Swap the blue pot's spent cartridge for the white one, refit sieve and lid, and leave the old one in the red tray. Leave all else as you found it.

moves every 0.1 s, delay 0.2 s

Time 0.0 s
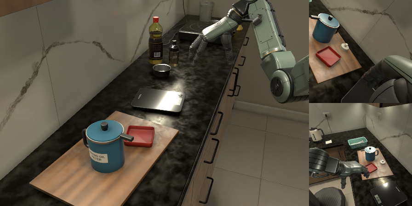C531 R556609504500600500400500498115t519487648i527625649m505626650r484626645e602599440

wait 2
Ri501500500m501500500r500488501
Ri502500500m502500500r500451492
Ri503500500m502500500r502430465
Rm502500500r503441438
Rr503473446
Rr501495471
Rr500500491
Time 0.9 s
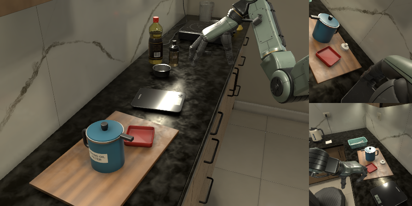C531 R556609504500600500400500498115t519487647i530625649m508626650r486549597e602599440

hold
Rr500500499
R500501500e501497497
Re501493495
Re501491494
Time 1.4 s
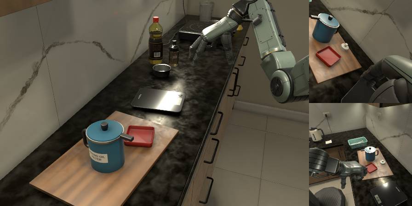C531 R556609504500600500400500498115t519487647i530625649m508626650r487548580e602598440

Re502490493
Re501490494
R500499500e501492495
Re501495497
hold
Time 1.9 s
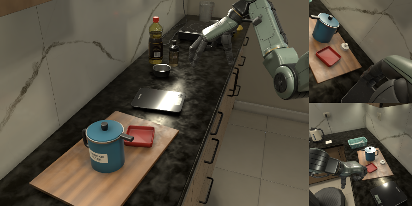C531 R556609504500600500400500498115t519487647i530625649m508626650r486548580e603593437

hold
hold
hold
R491500492500499500500t500502501i500496501m500498500
R480501484500498500500t500505501i500492501m500494500
R470503476500497500500t500509501i500490500m500491500
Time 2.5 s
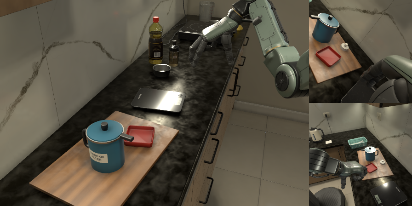C531 R556609504500600500400500498115t519487647i530625649m508626650r486548580e603592437

R462504470500497501500t500511501i500490500m500490500
R459504468500496501500t500509501i500490500m500490500
R459503468500496501500t500506500i500490500m500490500
R460504468500496501500t500504499i500489500m500489500
R460504468500496501500t500503498i500489500m500489500
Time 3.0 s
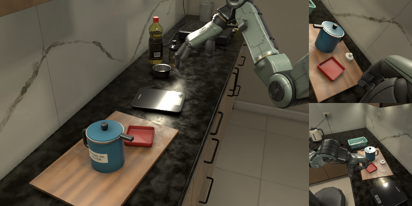C531 R539610491500600500400500492094t520499650i530610650m508613650r486548580e596596429

R459504468499496501500t500506499i500489500m500489500
R459504468499496501500t500508500i500489500m500489500
R459503468500496501500t500510500i500490500m500489500
R459503468500496501500t500511500i500490500m500489500
R459504468500497501500t500511500i500495500m500489500
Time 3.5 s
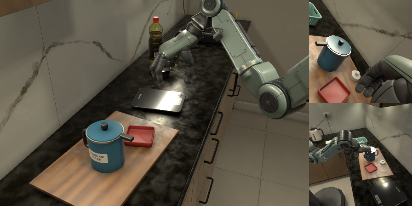C531 R516613473499600500401499484067t520508649i530592650m508596650r486548580e587599421

R460504469500496501500t500511500i500495500m500495500
R460503469500496501500t500511500m500496500
R459503468500496502500t500511500
R459504468500496502500t500507499i500495499m500494499r500500499
R460504468500497501500t499500500i500499500m500499500r500501500
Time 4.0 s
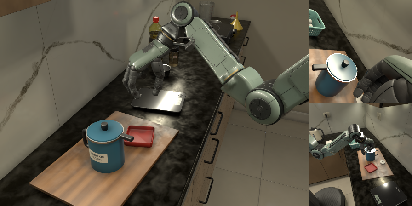C531 R491615454498600500403498476036t520526649i530581650m508582650r486548580e574597413

R460503469500497501500t500501500
R462503470500496501500r500500501
R469503476500497501500t500502500
R478502484500498502500
R490500492
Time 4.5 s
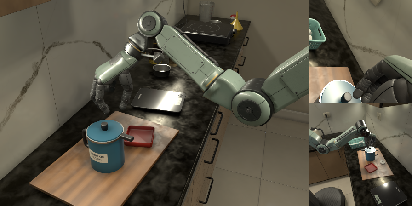C531 R469617436498600499405498469030t520531649i530580650m508581650r487549580e563593408

R498499498
hold
hold
R501512500499500500500
R502523500
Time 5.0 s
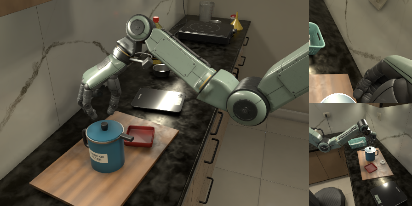C531 R465618433496600499405496468030t520531649i530580650m508581650r487548580e562593407

R502524500
R501519500t500502500i500498500m500498500
R501514500t500505500i500495500m500495500
R501509500i500494500m500495500
R500504500t500505500i500494500m500495500
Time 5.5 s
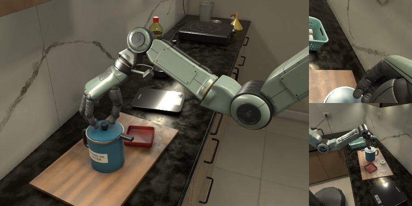C531 R465628433497600498405496468028t520532649i530579650m508580650r486548580e565595406

Rt500504500i500494500m500495500
Rt500499500i500494500m500495500
Ri500499500m500495500
Rm500495500
Rm500498500
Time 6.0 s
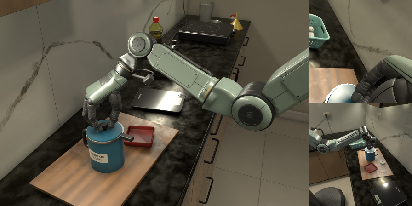C531 R465629433496600499405496468016t520537649i531572651m508572650r486548580e565595405

Rt500507499i500495499m500498499r500500499
Rt501511497i500493498m500497497r500500496
Rt500509498i500495499m500498498
Rt500509498i499495499m500497499r500500496
Rt501510497i499495498m500496498r500500497
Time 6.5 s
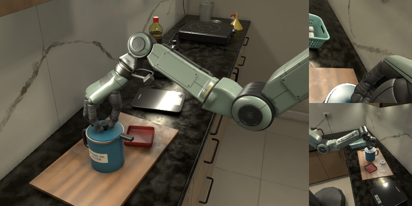C531 R465630433496600499405496468013t520537648i531569650m508570649r487548577e566595405

Rt501511497i499494498m500495498r500500497
R500499500r500500497
R500496500i498494498r500501497
R500490499t501511497r500501497
R500479495500498500500t502512497r500501497
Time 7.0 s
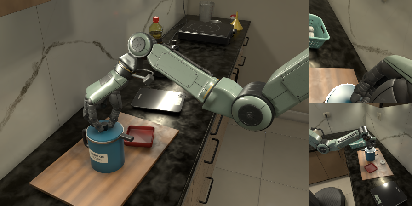C531 R465629433496600499405496468013t519537648i531569650m508569650r487549573e566595405

R500471488500496500500i499493498r500501497
R501475474500492500500t502514496i499492497m499494497
R502484460500487499500t502515496r500501498
R503496453500484499500r500502499
R502506451500484500500
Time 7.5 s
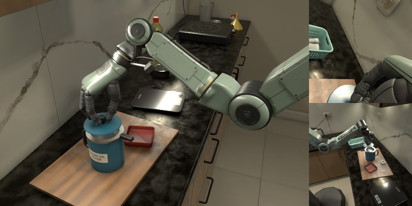C531 R466618425496600498409496460012t520538648i531569650m508569649r486550568e563594405

R502516452499484500500
R502521456499485500500
R502527467499489500500
R501532478499493500500
R501540489
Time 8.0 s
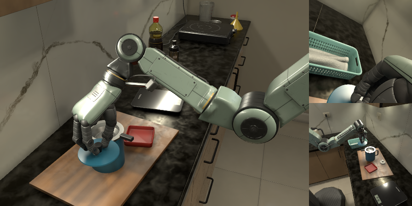C531 R467627398497600498425496434012t520538648i531569650m507569649r486552567e564598394

R501546497500499500500
R501547501
R500545501
R500536501
R500524501
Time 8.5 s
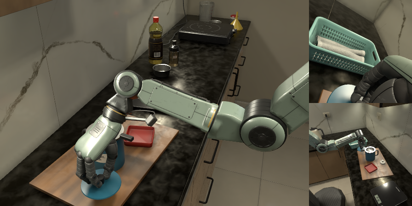C531 R467649395498600497428497431012t520538648i531569650m507569649r486552567e567600392

R501514500i498491497
R501508500t501511497i498493497m500496498
R500504500t500504499i499498499m500499499
Rt500499500i500501500m500501500
hold
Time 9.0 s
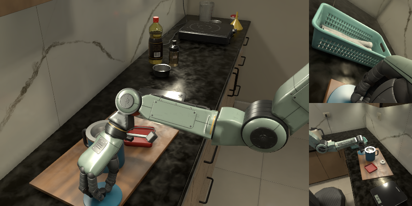C531 R467660395498600497427496431013t520538648i531570650m507569649r486552567e568601392

Rt500499500i500501500m500501500
Rt500499500i500501500m500501500
Rt500497500i500503500m500503500
Rt500493500i500508500m500509500r500498503
Rt500495500i500508500r500497507
Rt500498500r500497508
R500498500t500503500i499501500m501500501r500498507
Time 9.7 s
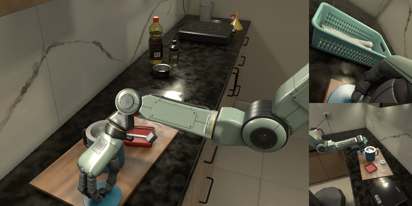C531 R467660395497600497427496431026t519531649i531576650m507577649r487551569e568601392

R501489500r500499505
R501478501
R503466505500498500500r500500502
R506457510500496500500
R509456517500495499500
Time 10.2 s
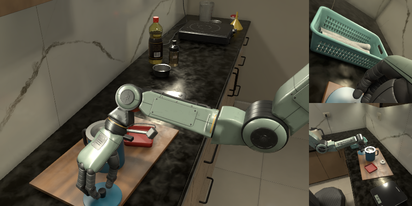C531 R467653396497600497428496431026t519533649i530579650m508578650r487548579e568601393

R512459524500493499500
R515464530499490499500
R518469535499489499500
R520474537500488499500
R520479537500488499500
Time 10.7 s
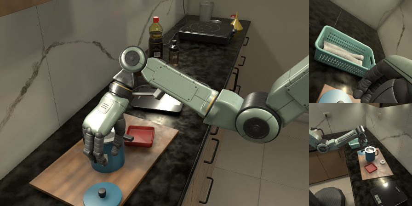C531 R474631408497600497438496422026t519533649i530579650m508578650r487548579e564596401

R517486531500490499500
R512491522500492499500
R506496511
R501499503
hold
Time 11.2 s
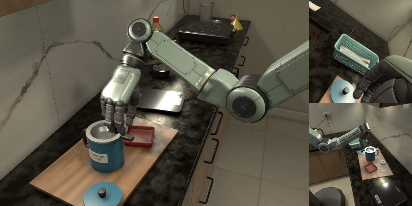C531 R482622423498600497452496412026t519533649i530579650m508578650r487548579e562592410

hold
R500511500
R500521500500499500500
R501523500
R500518500t500501500i500498500m500497500
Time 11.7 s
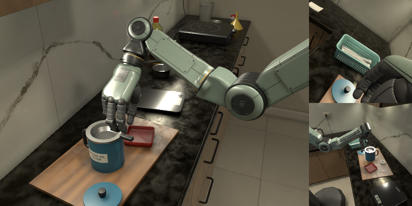C531 R483624424499600497453497412026t519533649i530579650m508578650r487548579e562591410

R500513499t500505500i500495500m500494500
R500508499i500495500m500494500
R500504500t500504500i500495500m500494500
Rt500504500i500495500m500494500
Rt500504500i500494500m500497500
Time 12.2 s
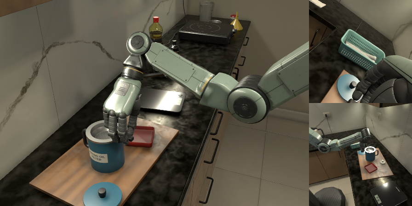C531 R483633424499600497454496411017t520538649i530574650m508573650r487548579e564593409

Rt500499500i500494500m500499499
Rt500506498i500497499m499495498
Rt502520493i499492496m499489495r500501497
Rt504533487i497487494m499484493r500500496
Rt504536485i497484493m499483491
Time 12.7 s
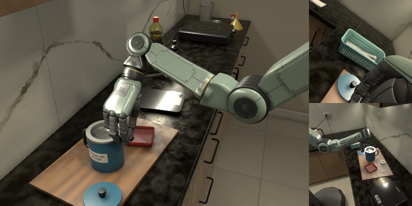C531 R483633424499600497454496411013t519537649i531569651m508570650r487548579e564593409

Rr500500497
Rr500500497
R501499500r500500497
R500495500r500501497
R500490500r500501497
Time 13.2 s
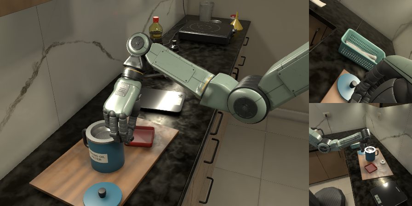C531 R483633424499600497454496411009t520540648i531569650m510569650r487548574e564593409

R500479500
R498470499r500501497
R491464494500503500500
R481466489500506500500
R469478483500509500500i497485494m497482491r500502499
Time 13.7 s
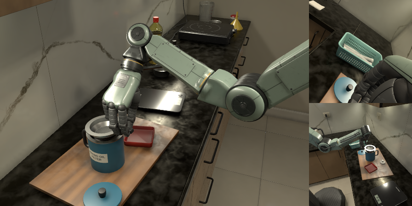C531 R482623424499600497453496412009t520540648i531568649m510569650r487550569e561590410

R460493478500512500500
R457504476500513501500
R457511477500513501500
R459516478500513501500
R461521479501512501500
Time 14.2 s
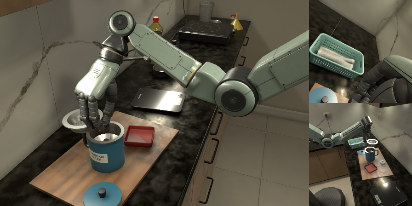C531 R463617413499600497436497423009t520540648i531568649m510569650r486552568e551585405

R464528481501511502500
R469534483501510502500
R481541490500506502500
R492545496500503502500
R499548500
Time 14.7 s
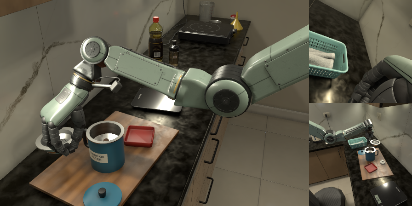C531 R443631403499600497422497437009t520540648i531568649m510569650r486552568e545581399

R501546501t505534485
R501536500501500501500
R501525500
R500515500
R500509501t503526491i497488496m497486493
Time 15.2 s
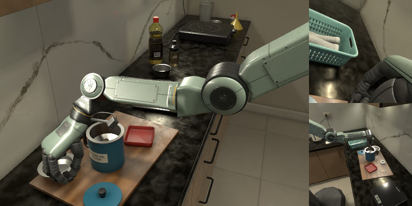C531 R442654402498600497421497439009t520540648i531569650m510569650r486552568e543579399

R501504501t501509498i499496499m499495498
R501502500t500499500i500500499m501500500
Ri501500500m501501500
Ri500501500m500501500
R500500500t500500499i500501500m500501500
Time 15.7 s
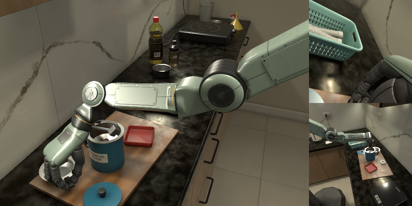C531 R442657402497600498421496439013t521538649i531570650m511570651r486552568e543578399

Rt500498500i500503500m500503500
Rt499494499i500507499m500509499r500498503
Rt499495500i500506500m498508499r500497507
Rt499498500m498504499r500497508
R500498500t500502501m498500500r500499507
R500491500r500500505
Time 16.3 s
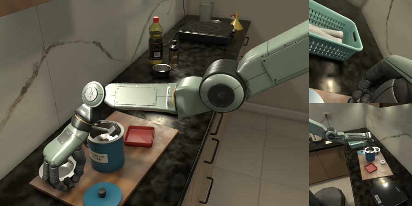C531 R442657402497600498421496439026t520532648i531577650m509579650r487549573e543578400

R501483500r500500503
R501481500r500500502
R500482500
R500489500i499500500
hold
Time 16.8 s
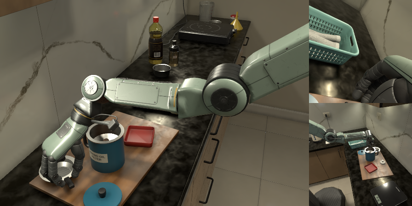C531 R442650402497600498421496439024t520535649i531578650m508578650r487549579e545581399

hold
hold
Rt499495501i500507502m500496497
Rt499481503i497523504m498482483
Rt500465501i495536501m499474461
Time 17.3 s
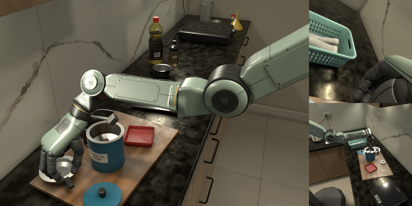C531 R442649402497600498421497439025t520534649i530579650m508577649r487549579e545581399

Rt501460498i492536497m500480454
Rt500471496i493524495m501493464
Rt500485497i494511497
Rm501499493
Ri499501500m501501495
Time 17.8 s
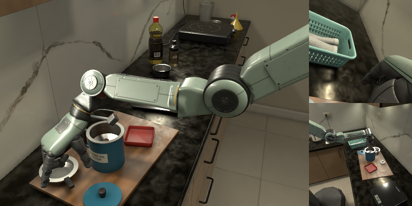C531 R442649402497600498421497439080t519488648i521624649m507552595r487549579e545581399

Rt500502501i500498501
R500496500t500505501i500495501
R500491500t500509501i500491501
R500486500t500511501i500491500
R500481500t500509500i500495498
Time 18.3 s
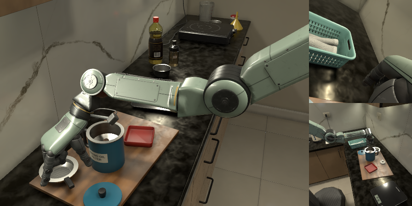C531 R442647402497600498421497439073t519491648i520615651m508552590r487549579e545581399

R501477501t500506500i500497498
R502475503500501500500t500503498i500496499
R505475507501502501500t500503498i500493500
R508478510501502501500t500506500i500490500
R512482514501503501500t500509500i500490500
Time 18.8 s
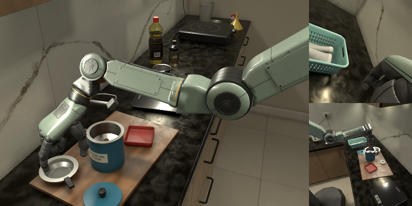C531 R443634404496600499420496440057t520503649i520606650m508552590r487549579e547584399

R513484517502504501500t500510500i500490500
R515488519502504501500t500511500i500489500
R515491520502504501500t500511500i500489500
R516494520503504501500t500510500i500489500
R516495521503504502500t500510500i501489500
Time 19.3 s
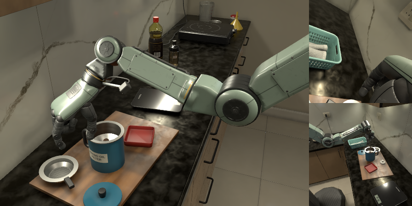C531 R451626414494600502416496446033t520518649i520589650m508552590r487549579e554589401

R517498521503505501500t500510500i501493500
R516498521503505501500t500510500i500495500
R516499521502504501500t500503500i500499500
R515500520502504501500t500507498i501490498m500500498r500500499
R514502518503504501500t500501500i500499500m499500500r500499500
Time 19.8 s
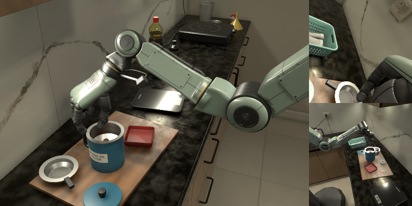C531 R459624424491599508412496452015t520531649i521578650m508552590r487549579e561594402

R511501515503503501500t500504500i500500501
R508501510502503501500m500500501r500500501
R505500506t500509498i501491498m500500499r500501499
R503500503t500501500i500500499m501500500r500501500
Rm500500501
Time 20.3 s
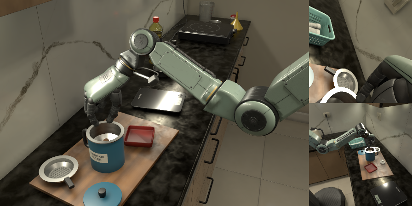C531 R465625433489599512409495458006t520537648i521574650m508552589r487548579e567597403

Ri499505501m500500501
R500500500
R500502500r500499500
R500511500
R501521500
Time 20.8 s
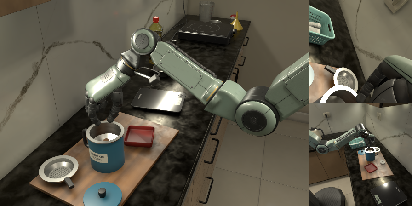C531 R465625433489599512409495458008t520537648i521576650m508553590r487549580e567597403

R501531499
R500535500
R500528500
R501518500t500501500i500499500
R501512500t500504500i501495500
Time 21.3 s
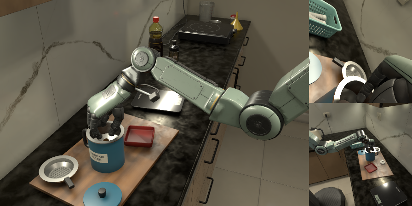C531 R466639433490599512409496458008t520537648i521576650m508553590r487548579e570599402

R500507500
R500503500t500504500i501495500
Rt500502499i500498499m500500499
Rt501507498i501493498m500500497r500501498
Rt501511497i501489496m500499496r500500496
Rt501512497i502488496m500500496
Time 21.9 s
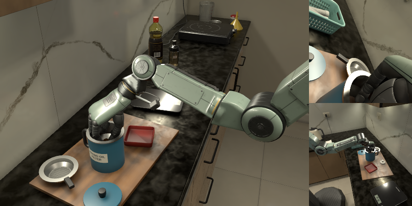C531 R466644433489599512409495458004t520540648i521572650m508553589r487548579e571600401

Ri502488496m500500496r500500497
Rm500500496r500500497
R500496500m500500496r500500497
R500490500m500500496r500501497
R500477500m500500496r500501497
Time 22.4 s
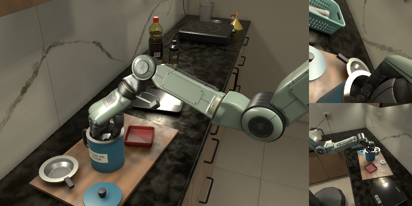C531 R466644433489599512409496458002t520540648i522571650m508552583r487548574e571600401

R500465500
R500455500m500500497r500501497
R501451502
R507455509500501499500m500501498r500501498
R514465518500502499500
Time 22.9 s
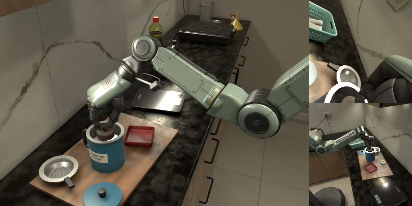C531 R466624434489599513409495458003t520540648i522571650m508553577r486550569e567597403

R522484528499503500500m500501499r500501499
R528503536499504500500
R530518537500504499500
R528525535500503500500
R526532532500503500500
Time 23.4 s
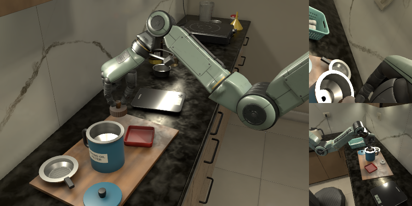C531 R477617447490599513407495463003t520540648i522571650m508554576r486551568e570597408

R523535529500503499500
R518537522501503499500
R512537515501502500500
R506532507
R502525502
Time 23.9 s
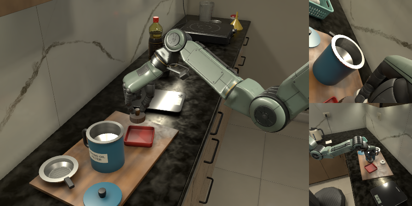C531 R490638463491599513405496468003t520540648i522571650m508554576r486551568e581601411

R500514500
R500504499
hold
Rt502512496
hold
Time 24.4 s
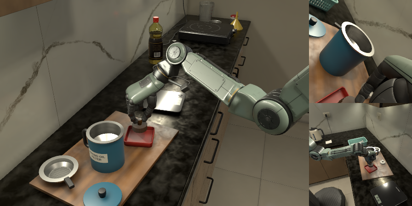C531 R490645464491599513405496468003t520540648i522571650m508554576r486551568e582602410

hold
R499510500
R498520500
R499521500
R500516500
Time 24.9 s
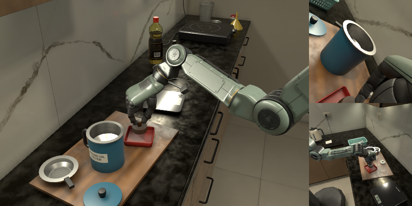C531 R490649464491599513405496468003t520540648i522572650m508554576r486551568e582602410

R500511500
R500507500t501509498i501491498
R500503499t500503499i500497499
Rt500499500i500500499
Ri500501500
